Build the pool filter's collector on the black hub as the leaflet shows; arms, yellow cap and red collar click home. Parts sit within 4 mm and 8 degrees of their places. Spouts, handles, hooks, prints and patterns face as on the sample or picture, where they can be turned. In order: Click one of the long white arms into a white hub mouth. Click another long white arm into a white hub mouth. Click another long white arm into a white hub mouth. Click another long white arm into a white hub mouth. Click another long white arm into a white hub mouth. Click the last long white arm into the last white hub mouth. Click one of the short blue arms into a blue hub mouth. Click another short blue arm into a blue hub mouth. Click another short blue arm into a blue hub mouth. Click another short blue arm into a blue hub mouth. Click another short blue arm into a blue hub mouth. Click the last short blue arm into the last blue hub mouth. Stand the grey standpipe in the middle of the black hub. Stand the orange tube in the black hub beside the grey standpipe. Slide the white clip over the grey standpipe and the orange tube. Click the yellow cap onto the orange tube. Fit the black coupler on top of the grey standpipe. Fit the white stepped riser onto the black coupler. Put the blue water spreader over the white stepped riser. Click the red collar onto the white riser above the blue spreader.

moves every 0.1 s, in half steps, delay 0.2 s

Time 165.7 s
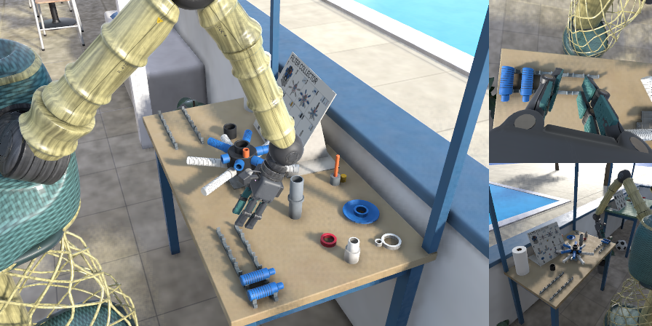C535 R499709479454588490479500598038e478549461

R517528429497484497500e517520483
R511534455499488498500
R506532476
R505522493
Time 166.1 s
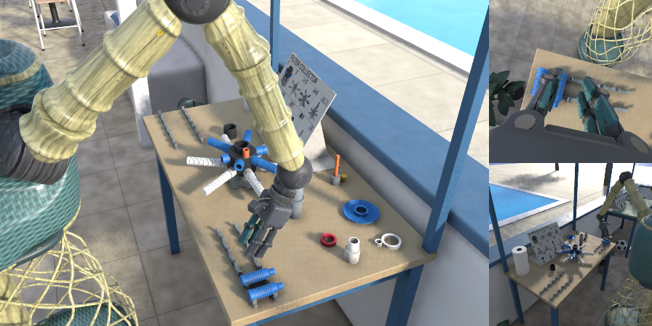C535 R503714460456588484465500594038e481554456

R500510500
hold
hold
hold
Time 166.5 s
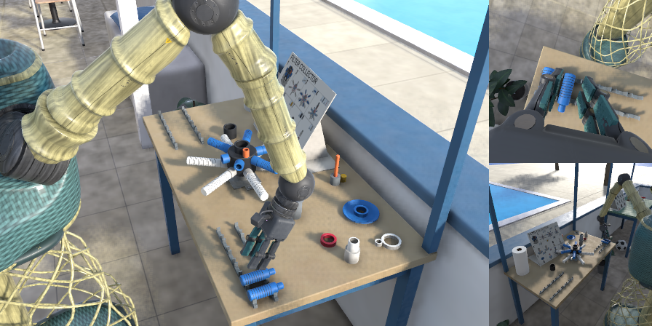C535 R504719458456588482464500593038e483556456

hold
R498510501
R498522501
R498540501
